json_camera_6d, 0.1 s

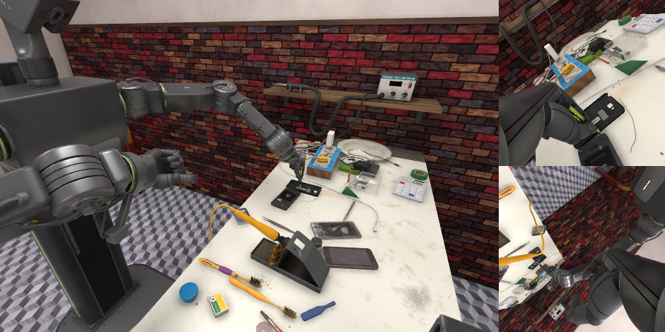R -102 18 471, 89 1 46, -46 -15 88, 16, tips 14 20 91, 14 59 92, 5 37 62, -8 34 56, -18 33 50. L 190 41 929, 18 89 42, -57 44 -70, 0, tips 17 -29 104, 14 -45 106, 5 -38 53, -8 -34 48, -17 -32 45. Camera 558, 0 -88 -48
{"right": {"position": [-0.102, 0.018, 0.471], "rotation": [-0.083, 0.988, 0.128, -0.457, -0.152, 0.876], "gripper": 0.016, "thumb": [0.014, 0.020, 0.091], "index": [0.014, 0.059, 0.092], "middle": [0.005, 0.037, 0.062], "ring": [-0.008, 0.034, 0.056], "little": [-0.018, 0.033, 0.050]}, "left": {"position": [0.190, 0.041, 0.929], "rotation": [0.803, 0.116, -0.585, -0.570, 0.438, -0.695], "gripper": 0.000, "thumb": [0.017, -0.029, 0.104], "index": [0.014, -0.045, 0.106], "middle": [0.005, -0.038, 0.053], "ring": [-0.008, -0.034, 0.048], "little": [-0.017, -0.032, 0.045]}}

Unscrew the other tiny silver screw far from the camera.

{"right": {"position": [-0.102, 0.019, 0.471], "rotation": [-0.083, 0.988, 0.128, -0.458, -0.152, 0.876], "gripper": 0.015, "thumb": [0.014, 0.019, 0.091], "index": [0.015, 0.059, 0.092], "middle": [0.005, 0.036, 0.062], "ring": [-0.008, 0.034, 0.055], "little": [-0.018, 0.033, 0.050]}, "left": {"position": [0.190, 0.039, 0.928], "rotation": [0.917, 0.024, -0.398, -0.355, 0.507, -0.785], "gripper": 0.000, "thumb": [0.016, -0.049, 0.096], "index": [0.018, -0.025, 0.096], "middle": [0.005, -0.038, 0.053], "ring": [-0.008, -0.034, 0.048], "little": [-0.017, -0.032, 0.045]}}
